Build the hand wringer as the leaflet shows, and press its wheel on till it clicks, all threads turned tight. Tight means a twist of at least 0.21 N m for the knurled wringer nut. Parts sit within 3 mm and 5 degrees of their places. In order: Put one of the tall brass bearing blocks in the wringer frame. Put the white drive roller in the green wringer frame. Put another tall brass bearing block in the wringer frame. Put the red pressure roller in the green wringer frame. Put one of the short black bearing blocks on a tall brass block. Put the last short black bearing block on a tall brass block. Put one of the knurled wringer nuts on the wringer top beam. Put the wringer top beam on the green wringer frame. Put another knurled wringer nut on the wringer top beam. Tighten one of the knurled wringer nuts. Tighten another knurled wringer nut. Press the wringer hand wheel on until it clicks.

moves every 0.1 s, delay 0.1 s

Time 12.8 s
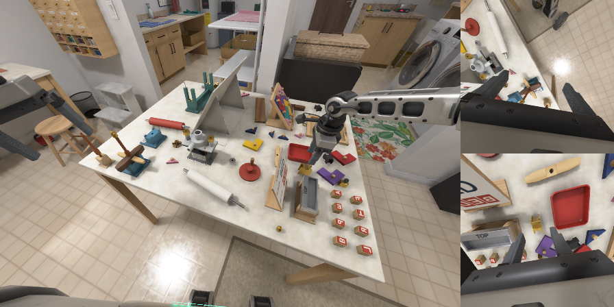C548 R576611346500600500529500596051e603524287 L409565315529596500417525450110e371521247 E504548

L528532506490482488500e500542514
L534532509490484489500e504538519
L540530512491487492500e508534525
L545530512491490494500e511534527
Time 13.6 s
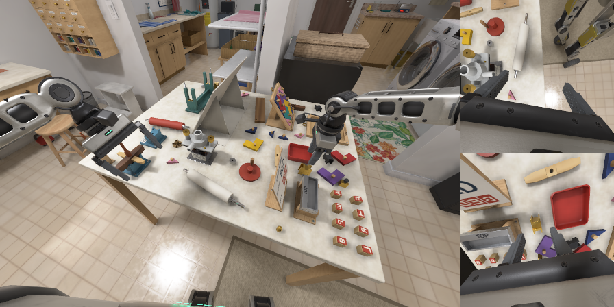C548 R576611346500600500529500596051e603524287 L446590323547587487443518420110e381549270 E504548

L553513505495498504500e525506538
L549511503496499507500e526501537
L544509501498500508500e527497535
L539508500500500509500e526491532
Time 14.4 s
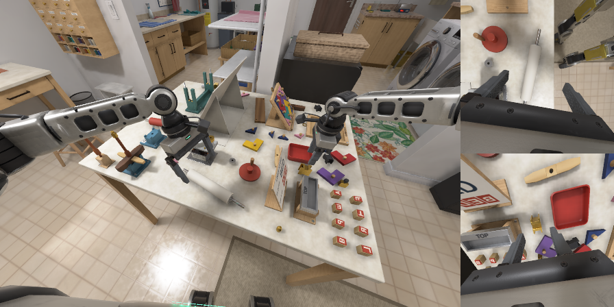C548 R576611346500600500529500596051e603525287 L480597325526595483443502418110e403545298 E504548

L513503501503500507500e515488513
L510503501503500505500e512489510
L506502501502499504500
L503501500501500503500
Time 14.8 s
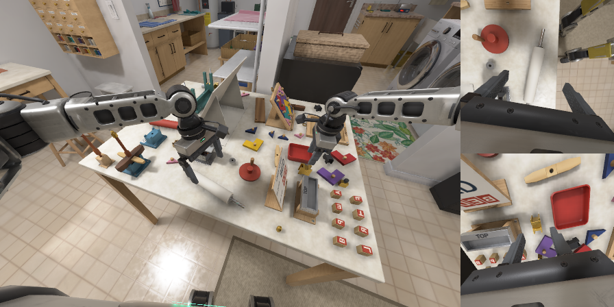C548 R576611346500600500529500596051e603525287 L485599325518598488443500418110e409540302 E504548

L501500500
L500500500500500500500
hold
L500500500
R500500500500500500491 L500500500500500500460
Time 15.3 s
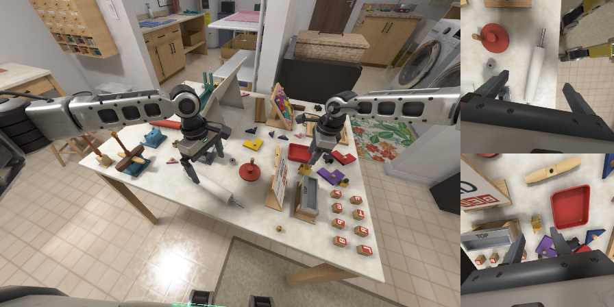C548 R576611346500600500529500596051e603524287 L485599325517598488443500418110e410540303 E504548

R500505499500501500500 L501505500500500500460
R501513498 L503513499500500500471
R502523498500501499500 L505526497
R502529498 L507538496
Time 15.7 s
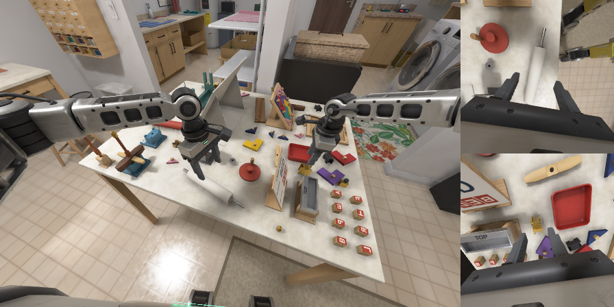C548 R576615346500600500530500595042e602527287 L486603325517598488443500418060e411543303 E504548

R501529498500501500500 L508545495e510519500
R501525499 L509546495e511519500
R500518500 L508539496e510518499
R500513500500500500460 L506529497e508513499
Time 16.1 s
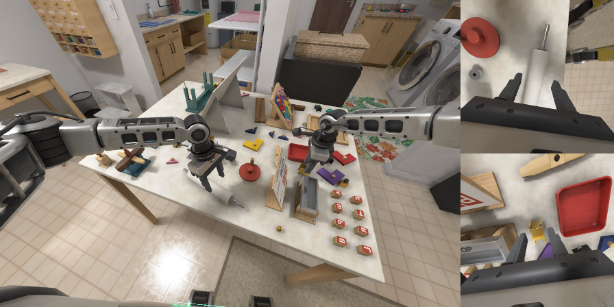C548 R577626345500600500531500595042e600533289 L489621322517598488443499418060e416552303 E504548

R500507500500500500460 L504521498501499500500
R500503500501500500460 L503518497
R500501500501500500490 L502514498
R500501501500500500490 L501509500
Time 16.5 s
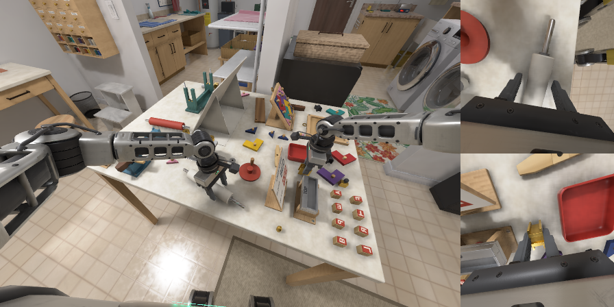C548 R577629345500600500531500595025e600534289 L491631321517598488444500417060e418555302 E504548

R500501501500500500490 L501505500
hold
hold
L500499500500500500460
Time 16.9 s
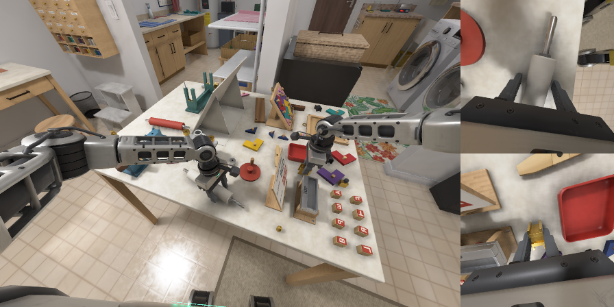C548 R577629345500600500531500595025e600534289 L491633321517598489444500417060e418556302 E504548

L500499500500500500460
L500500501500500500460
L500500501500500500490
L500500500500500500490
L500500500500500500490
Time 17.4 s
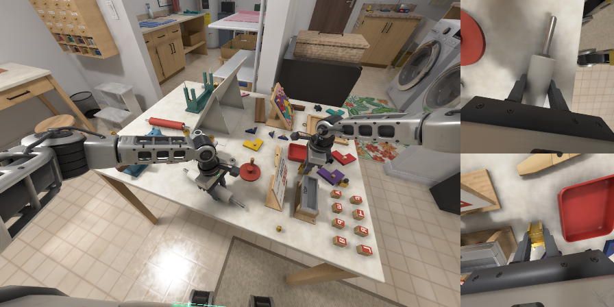C548 R577629345500600500531500595025e600534289 L491633321517598489444500417041e418556302 E504548

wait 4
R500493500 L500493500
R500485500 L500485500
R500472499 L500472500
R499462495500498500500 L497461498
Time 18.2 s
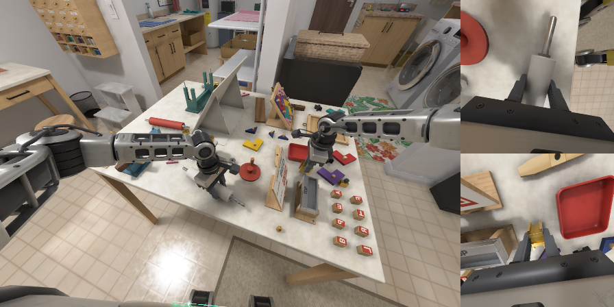C548 R577623345501600500531500595025e602531288 L491626321517598488444500417042e417554302 E504548

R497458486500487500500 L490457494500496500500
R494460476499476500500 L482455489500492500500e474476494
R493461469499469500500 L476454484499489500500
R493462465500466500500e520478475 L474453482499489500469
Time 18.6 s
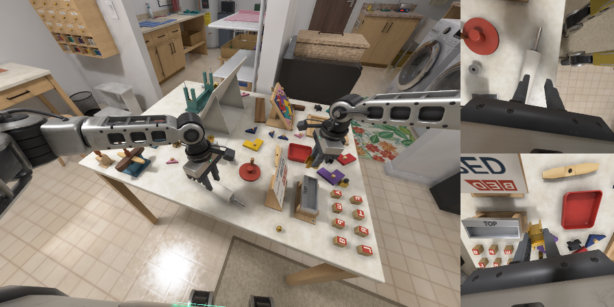C548 R575605336500600500501500600025e610520280 L484607317518598491452501412031e406544300 E504548

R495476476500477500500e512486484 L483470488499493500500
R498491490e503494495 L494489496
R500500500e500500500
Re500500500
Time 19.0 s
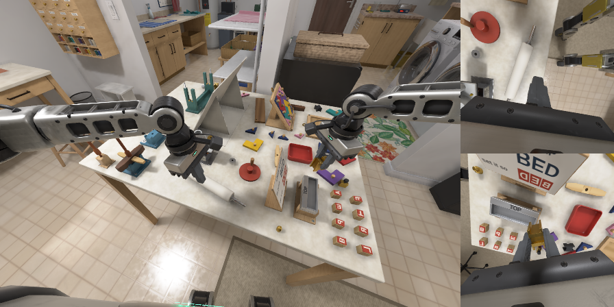C548 R573599329500600500481500598025e613517275 L480599314519598491458500409000e401540297 E504548

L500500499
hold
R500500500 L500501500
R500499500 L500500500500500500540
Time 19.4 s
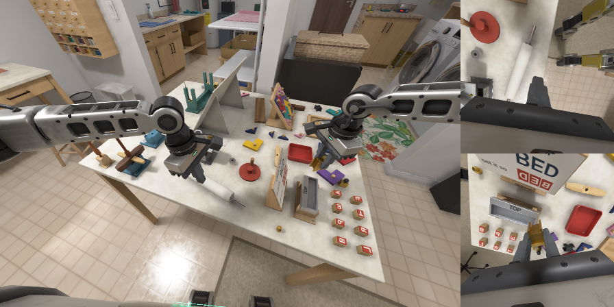C548 R573599330500600501481500598025e613517276 L480599314519598491458500409000e401540297 E504548

R499494495500496500500 L506495503501502503540
R497487488500489500500 L514489507504506507540
R496478478500479500500 L523486512506510510529
R494467468500469500500 L528487515507512513500
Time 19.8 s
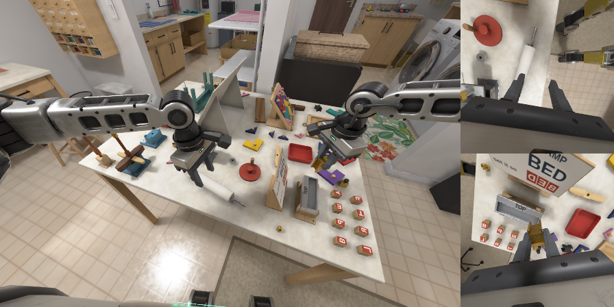C548 R572594324500600501465500594025e615515272 L485595317510599495451500413068e410537303 E504548

R492460462500463500500 L523497513506509511500
R491458459499461500500 L511511506503504505500
R491458458499460500500e511489472 L501514501
R491458459499460499500
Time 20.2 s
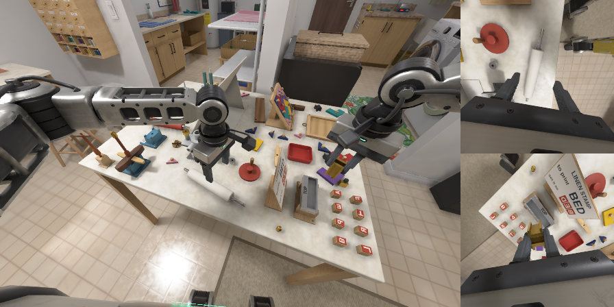C548 R568577307500600501420499560025e622510259 L492597320500600499444499417068e421537308 E504548

R492460462499463500500
R493465466499467500500
R495474473499475500500
R496483482499484500500
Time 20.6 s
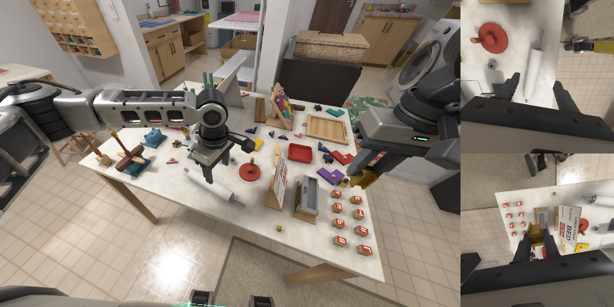C548 R565562293500600501401500516025e624509251 L491597320500600500444500417068e420537308 E504548

R498490491500491500500
hold
hold
hold
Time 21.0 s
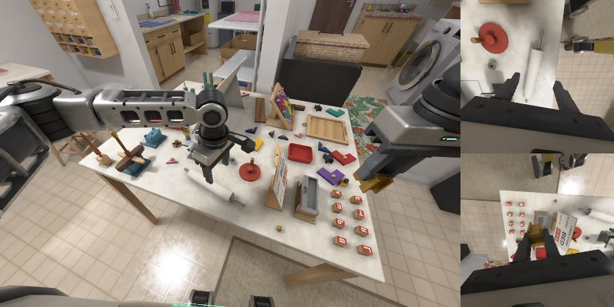C548 R565560291500600501400500508025e625509250 L491597320500600500444500417068e420537308 E504548

hold
L500509501500500500492
L501519502
L501532502
L501542503e504518498
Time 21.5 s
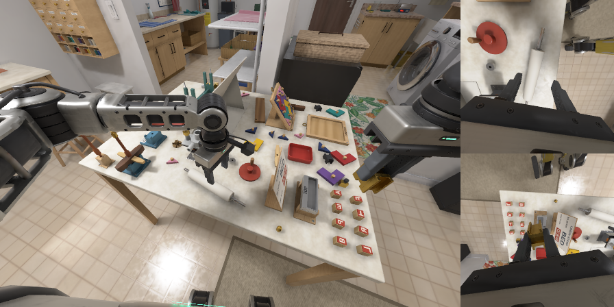C548 R565560291500600501400500508025e624509250 L492603321500600500444500417060e421541308 E504548

L501547503e507519498
L500546503501500500500
L500537502
L500527501
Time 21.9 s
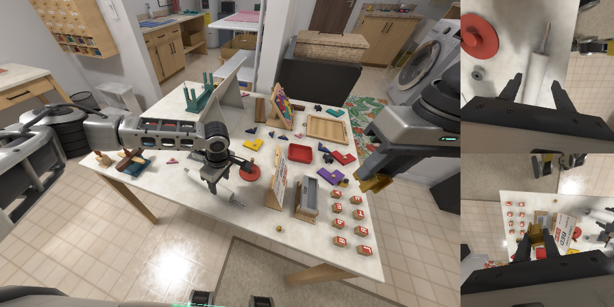C548 R565560291500600501400500508025e624509250 L492623322500600500444500417060e424550306 E504548

L500520500
L500517500
L500512500
L500507500
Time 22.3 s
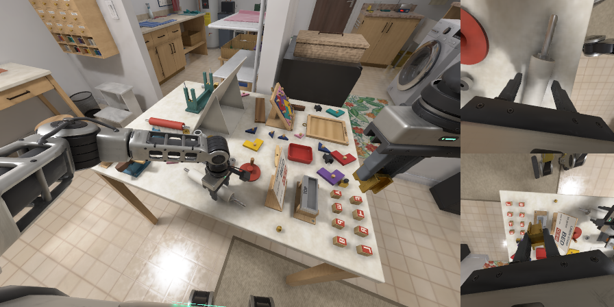C548 R565560291500600501400500508025e624509250 L492631322500600500444500417060e426554305 E504548

L500503500
hold
hold
L500500500500500500460
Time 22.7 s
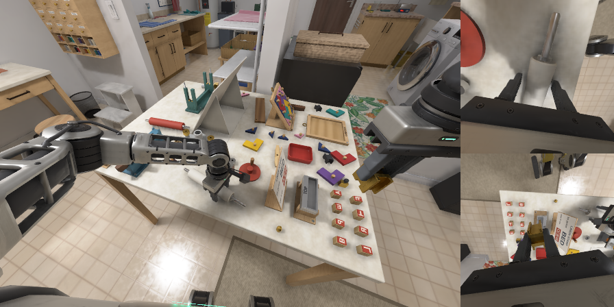C548 R565560291500600501400500508025e624509250 L492633322500600500444500417060e426554305 E504548

L500500500500500500460
L500500500500500500460
L500500500500500500490
L500500500500500500490
L500500500500500500490
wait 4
L500492500
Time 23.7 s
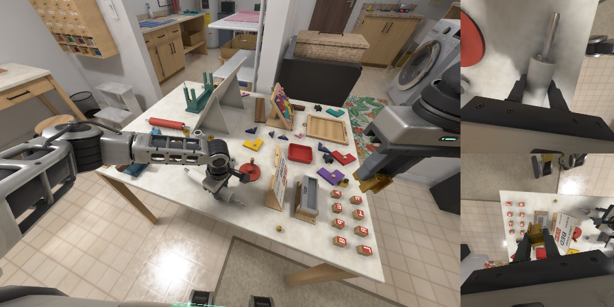C548 R565560291500600501400500508025e624509250 L492633322500600500444500417041e426554305 E504548

L500483500
L498471500e494483504
L496460498500499500500e490478504
L485453494500495501500e480476500
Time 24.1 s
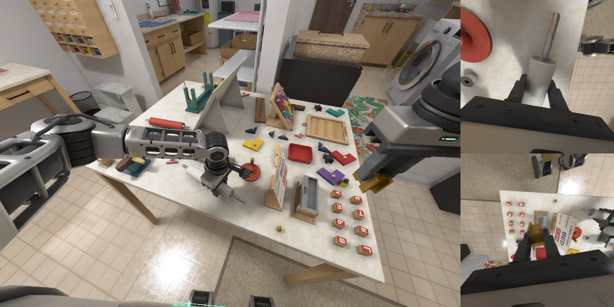C548 R565560291500600501400500508025e624509250 L491621321501600500444500417041e423548306 E504548

L474452488500492501500e469475494
L467452484500490500500e464474489
L464453483500488500500
L464453483500488501500
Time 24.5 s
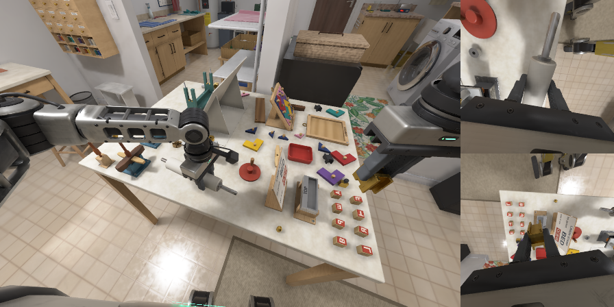C548 R565560291500600501400500508025e625509250 L478601316501600500457500410041e407538302 E504548

L464453483500489501500
L463453483500489501500
L463454483500488501500
L463454482500488501500
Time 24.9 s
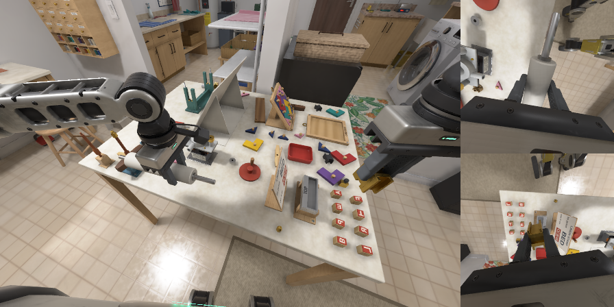C548 R565560291500600501400500508025e625509250 L463581308501600500473501404041e392529291 E504548

L464454483500489501500
L467458484499490501500
L472464487499491501500
L480474491500494501500
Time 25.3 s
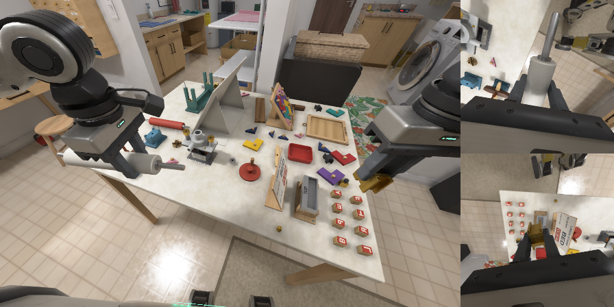C548 R565560291500600501400500508025e625509250 L449564302500600500488500401041e382523278 E504548

L488484494500496501500
L494492497
hold
hold
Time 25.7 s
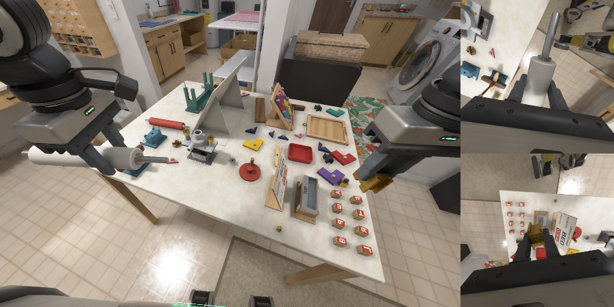C548 R565560291500600501400500508025e625509250 L445559300500600500492500400041e380522274 E504548

hold
B497500503
B490500513
B480500528
B469499542
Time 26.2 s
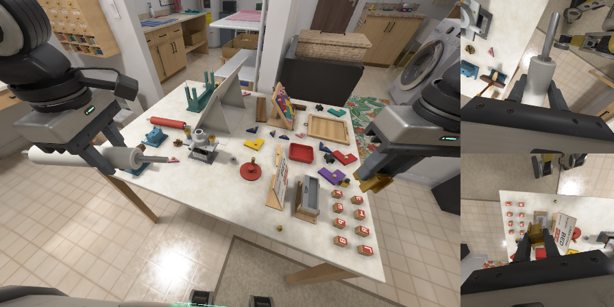C548 R565560291500600501400500508025e624509250 L445560300500600500492500400041e379522271 E504548

R499498498 B459498553
R499499499 L499498498 B452497562
B448497569
R500499500500499500500 B446496573
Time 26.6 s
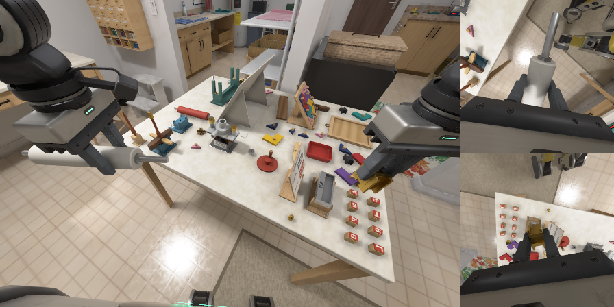C548 R565560291500600501400500508025e623509251 L445560300500600500492500400041e378522268 E504548

B446496573
R501499499500500500500 B448496570
B453497564
R500500500 B459498555
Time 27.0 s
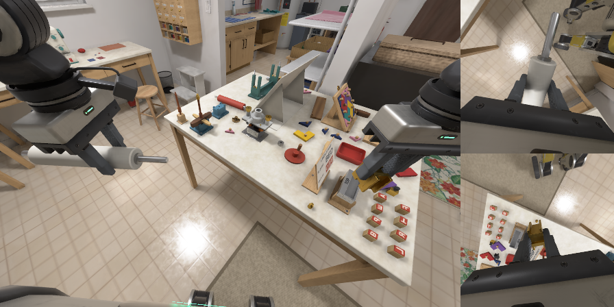C548 R565559291500600501400500508025e624508251 L445560300500600500492500400041e379522269 E504548

B467499544
R501500500 B477499531
B488499516
R502500501 L502499502 B499500506
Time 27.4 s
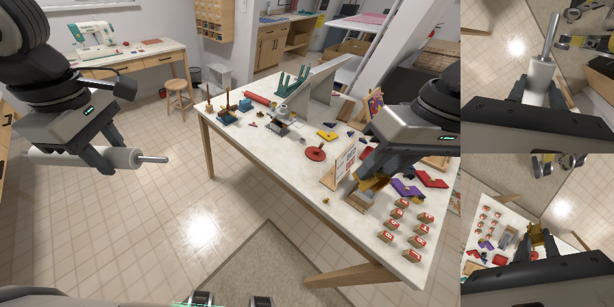C548 R565559291500600501400500508025e625509251 L445559300500600500492500400041e380522274 E504548

B507500505
B514500512
B520501520
L499499500 B527501527
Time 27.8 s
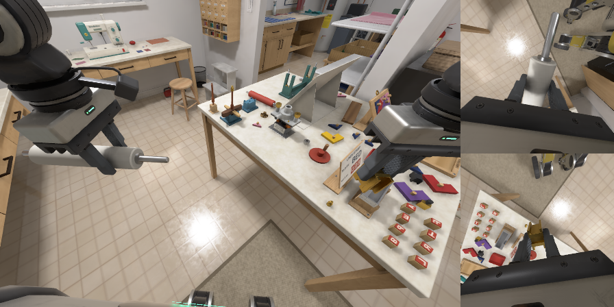C548 R565560291500600501400500508025e624509253 L445559300500600500492500400041e380522275 E504548

B534501533
B540501539
R500500501 B545502545
L499499500 B550503550
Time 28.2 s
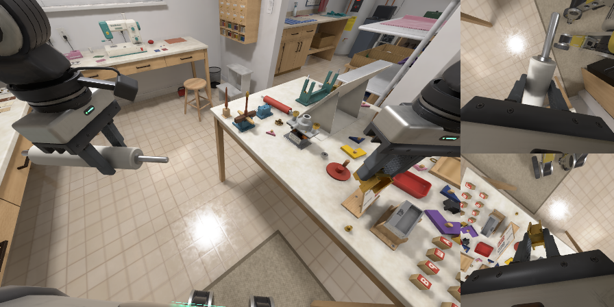C548 R565560291500600501400500508025e624509255 L445559300500600500492500400041e379522275 E504548

R499499501 B555503554
B560503558
B564503562
B567504566
